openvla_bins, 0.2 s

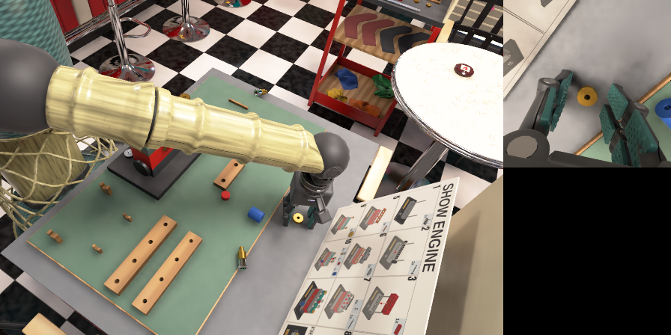R 114 115 806, -10 60 80, -99 -12 -3, 48. Base. Camera 724, 10 -59 -80

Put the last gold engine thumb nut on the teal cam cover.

128 128 129 128 128 128 109 128 128 128
